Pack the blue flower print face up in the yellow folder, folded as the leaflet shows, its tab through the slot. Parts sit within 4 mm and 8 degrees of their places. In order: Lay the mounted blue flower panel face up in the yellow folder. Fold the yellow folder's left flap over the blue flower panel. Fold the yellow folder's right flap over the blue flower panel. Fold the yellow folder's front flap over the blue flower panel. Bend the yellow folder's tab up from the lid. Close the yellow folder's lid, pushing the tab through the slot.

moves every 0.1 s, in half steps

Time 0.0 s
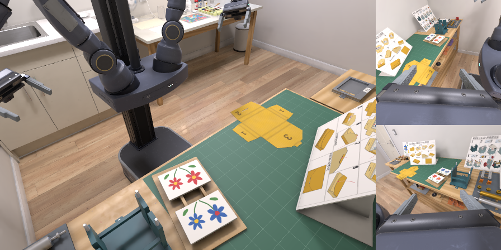C541 R386586377587542474469506405110e376516441 L546580502471550418414524545110e496511555

R499498502 L499500502
B504501499
B515502495
R503500499 L503500499 B530504491
B544506487
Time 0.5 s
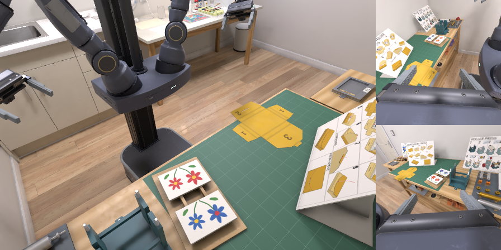C541 R390586373586542472467506406110e380516438 L552580495470550418415525546110e501511550

B553507484
B560507482
B559507482
B556507483
B549506485
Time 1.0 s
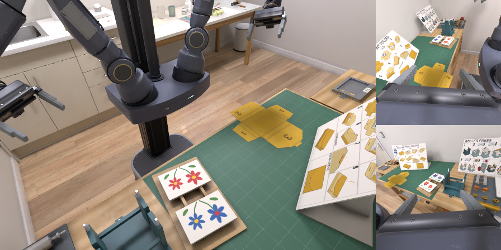C541 R405586355584542467461506408110e398516422 L574580467465550421418524552110e526511526

B539505488
B525503492
hold
hold
hold
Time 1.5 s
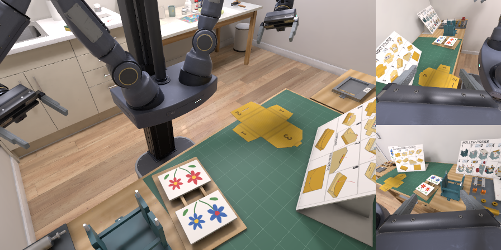C541 R408586351584542465459506409110e405516416 L579580459463550421419525553110e535511517

hold
hold
hold
hold
hold
R499504502 L499504502
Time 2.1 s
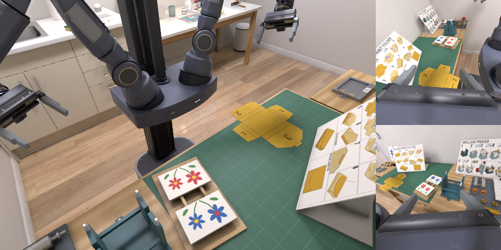C541 R409586350584542465459506409110e404516416 L580580459463550421419524553110e535511517

R499516502e500516500 L499516502e500516500
R500532500e500534500 L500532500e500534500
R502544501e500546500 L500546500e502546501
R500554500e496548499 L500554500e504546499
R499548502e496546499 L499550502e503544499
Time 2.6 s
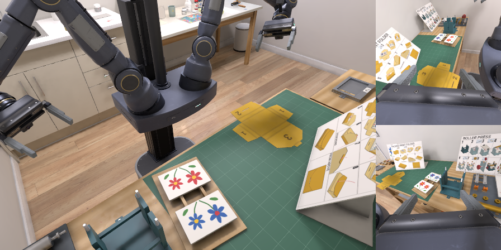C541 R409596350584542465459506409110e404524415 L580590459463550421419524553110e536519517

R499544502e500544500 L501544503e500542500
R499540502e502542501 L501540503e500542500
R501540503e500542500 L499540502e500542500
R499538502e502540501 L499538502e498540499
R499538502e502540501 L499538502e497542501
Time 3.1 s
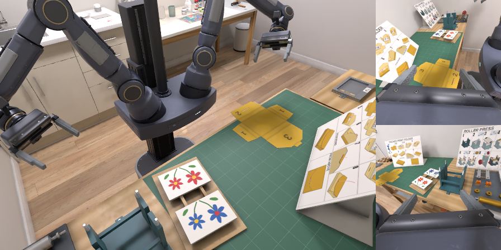C541 R409607350584542465459506409110e404536415 L580601459463550421419524553110e536531517

R500530500e506540502 L500530500e493542502
R500516500e505526504 L500516500e493528502
hold
R499498502
hold
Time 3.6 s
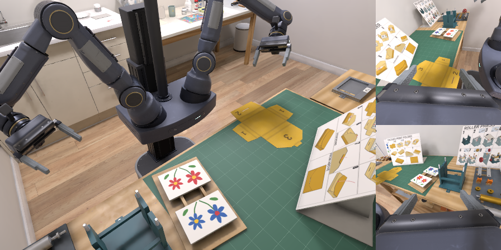C541 R409611350584542465459506409110e405541416 L580605459463550421419524553110e535536517

hold
R507488498499498502500 L499504502499506496494
R517474495499496504500 L497508501501514492500
R526460492500494506500 L498514499501522485500
R533450491499492508500 L498520499500528481500
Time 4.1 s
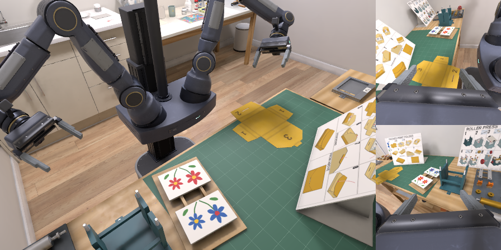C541 R412606349584544467462505408110e408539417 L579607459459552425426529560105e537537516

R536444490499490508500 L498520499500532481500
R540446489498488510500 L498520499502532482500
R543458488498488512500 L499520502501530479500
R552472485500486513500 L497520501501532479500
R557488483500484513500 L499520502501532479500
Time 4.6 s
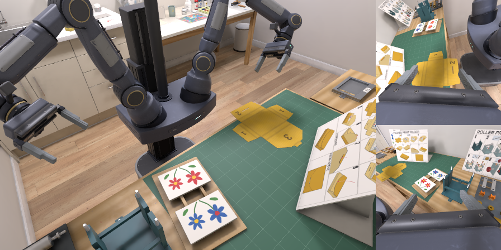C541 R423595346582553476472500404110e415536421 L579612459450561439452539579104e543538515

R561498479499484515500 L498520499500530481500
R561502479496484516500 L499520502500530481500
R563502480498482516500 L499522502501532479500
R560502481498482516500 L500520500501530479500
R563502480498482516500 L500520500501530479500
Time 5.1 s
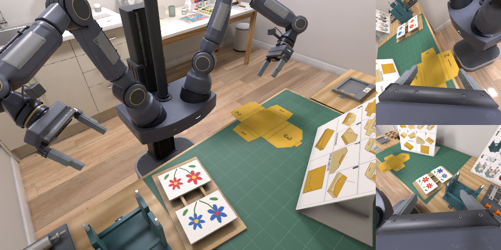C541 R440595340576564488488496401110e413537420 L579618458447571454484544588104e547539514

R563502480498484516500 L501520503503532480500
R563502480496484516500 L501520503501532479500
R560502481496484516500 L502520501501530479500
R558502481498484516500 L499520502500530481500
R561500479498482516500 L500520500501532479500
